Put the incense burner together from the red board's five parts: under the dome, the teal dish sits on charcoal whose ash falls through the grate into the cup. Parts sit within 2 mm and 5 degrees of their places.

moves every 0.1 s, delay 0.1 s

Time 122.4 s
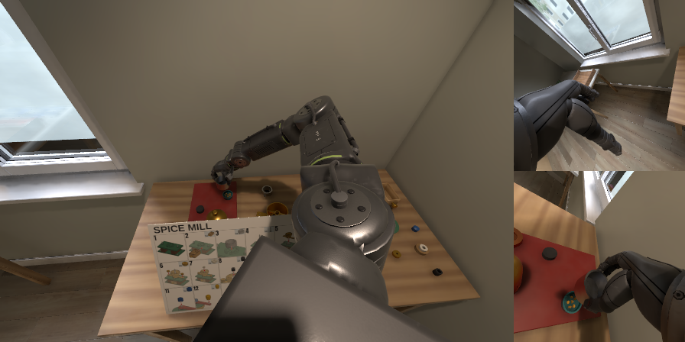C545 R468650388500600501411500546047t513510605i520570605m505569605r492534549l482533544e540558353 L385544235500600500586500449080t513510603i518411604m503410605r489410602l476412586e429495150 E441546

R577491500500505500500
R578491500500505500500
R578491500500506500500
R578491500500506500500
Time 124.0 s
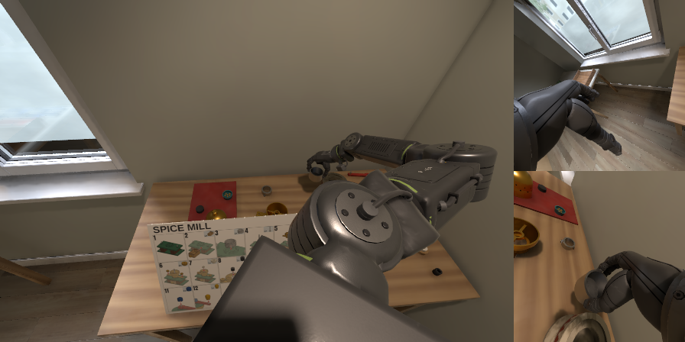C545 R564640392500600500423500564047t513510605i520570605m505569605r492534548l482534544e591561314 L384544235500600500586500449080t513510603i518411604m503410605r489410602l476412586e428495151 E441546

R549508499
R531513499500501499500
R515511499
hold
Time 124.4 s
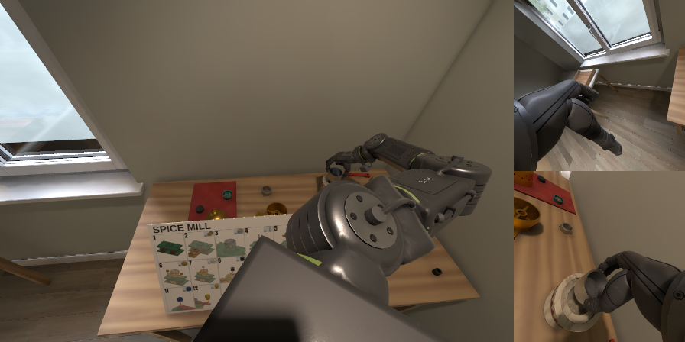C545 R581642392499600500424499565047t513510605i520570605m505569605r492534548l482534544e590567313 L384544235500600500586500449080t513510603i518411604m503410605r489410602l476412586e428495151 E441546

hold
R500500499
hold
hold
hold
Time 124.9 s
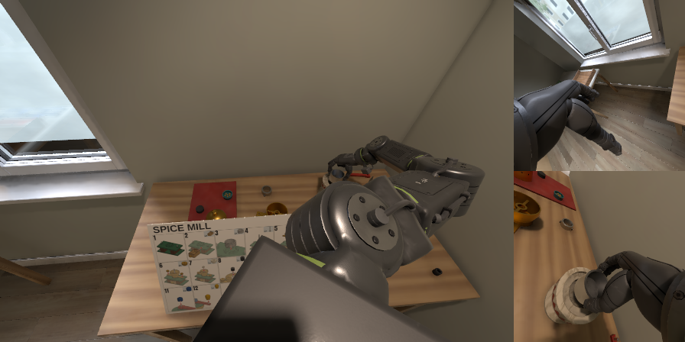C545 R583644392500600500424500565047t513510605i520570605m505569605r492534548l482534544e589569314 L384544235500600500586500449080t513510603i518411604m503410605r489410602l476412586e428495151 E441546

hold
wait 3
R500498498t500522496m501489498r500501499l500501499
R500497498
hold
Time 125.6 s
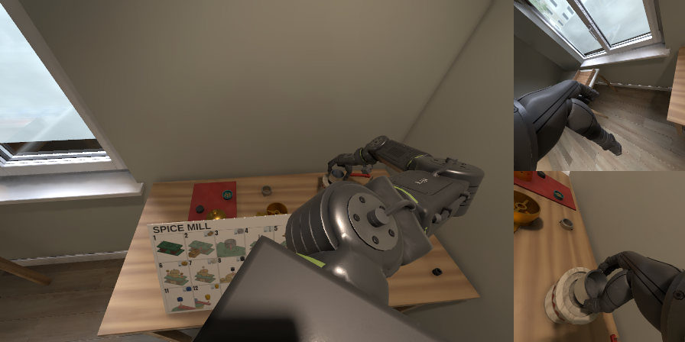C545 R583644392500600500424500565047t512510604i520570605m506569605r492535547l482534543e589569314 L384544235500600500586500449080t513510603i518411604m503410605r489410602l476412586e428495151 E441546

R500498498
hold
hold
R500500498t503522496r499501500
R500502498
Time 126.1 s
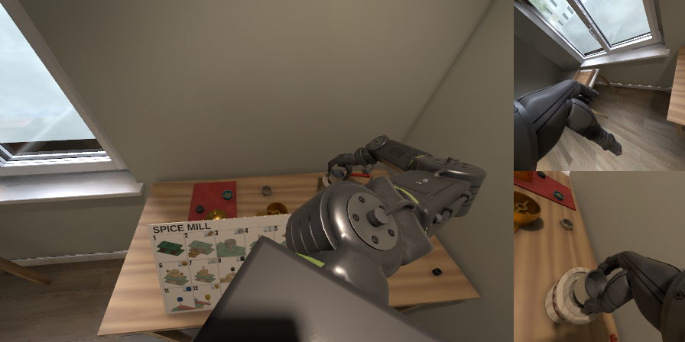C545 R583643392500600500424500565047t512510604i520570605m506570605r492535547l482535543e589568313 L384544235500600500586500449080t513510603i518411604m503410605r489410602l476412586e428495151 E441546

R500505498
R501506498
R500506497
R500506497
